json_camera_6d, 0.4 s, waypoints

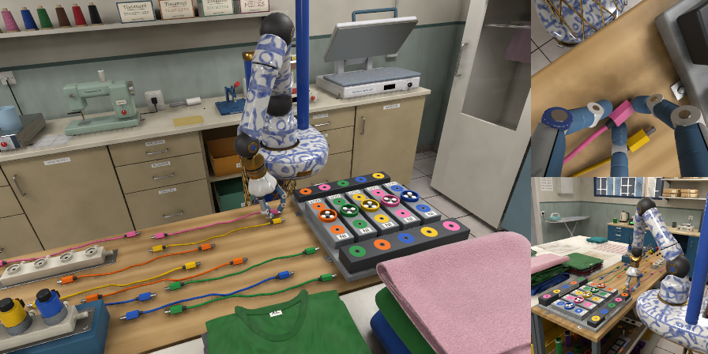R 22 111 1028, 30 80 51, 67 20 -71, 24, tips 0 -18 146, 22 12 147, -15 9 146. Base. Camera 612, -7 -87 -48
{"arm": {"position": [0.022, 0.111, 1.028], "rotation": [0.677, -0.559, 0.479, 0.672, 0.204, -0.712], "gripper": 0.024, "thumb": [0.000, -0.018, 0.146], "index": [0.022, 0.012, 0.147], "middle": [-0.015, 0.009, 0.146]}, "base": [0.000, 0.000, 0.000]}

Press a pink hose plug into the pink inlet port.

{"arm": {"position": [0.020, 0.114, 1.030], "rotation": [0.673, -0.567, 0.474, 0.670, 0.197, -0.716], "gripper": 0.021, "thumb": [0.000, -0.018, 0.146], "index": [0.018, 0.010, 0.146], "middle": [-0.015, 0.008, 0.146]}, "base": [0.000, 0.000, 0.000]}
